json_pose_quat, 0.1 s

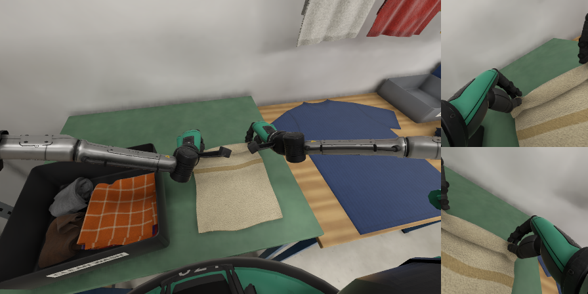R 494 -212 920, 32 17 -93, 94 0 33, 0, tips 16 36 125, 23 52 126, 7 52 126, -10 43 56, -22 42 51. L 494 -26 922, 33 -17 -93, -94 0 -34, 0, tips 15 -34 125, 24 -49 125, 5 -51 126, -10 -43 56, -22 -42 51. Base. Head -11 49. Camera 89 -15 1410, 63 -13 -77, -20 -98 1
{"right": {"position": [0.494, -0.212, 0.920], "rotation": [0.056, 0.685, 0.704, 0.179], "gripper": 0.000, "thumb": [0.016, 0.036, 0.125], "index": [0.023, 0.052, 0.126], "middle": [0.007, 0.052, 0.126], "ring": [-0.010, 0.043, 0.056], "little": [-0.022, 0.042, 0.051]}, "left": {"position": [0.494, -0.026, 0.922], "rotation": [0.061, -0.685, 0.703, -0.181], "gripper": 0.000, "thumb": [0.015, -0.034, 0.125], "index": [0.024, -0.049, 0.125], "middle": [0.005, -0.051, 0.126], "ring": [-0.010, -0.043, 0.056], "little": [-0.022, -0.042, 0.051]}, "base": [0.000, 0.000, 0.000], "head": [-0.199, 0.848]}

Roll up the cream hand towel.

{"right": {"position": [0.484, -0.212, 0.918], "rotation": [0.086, 0.677, 0.701, 0.208], "thumb": [0.017, 0.053, 0.119], "index": [0.022, 0.044, 0.123], "middle": [0.006, 0.044, 0.122], "ring": [-0.011, 0.043, 0.056], "little": [-0.021, 0.042, 0.051]}, "left": {"position": [0.484, -0.026, 0.921], "rotation": [0.089, -0.678, 0.700, -0.208], "thumb": [0.017, -0.052, 0.119], "index": [0.022, -0.041, 0.123], "middle": [0.005, -0.043, 0.122], "little": [-0.021, -0.041, 0.051]}}
